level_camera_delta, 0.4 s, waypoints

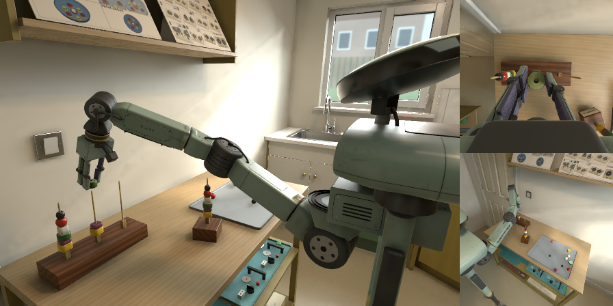R -423 307 790, -32 93 19, 51 0 86, 31. Base. Camera 574, 0 27 96, 100 -1 0

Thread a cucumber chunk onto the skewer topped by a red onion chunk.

R500540500500500500497 B500500500
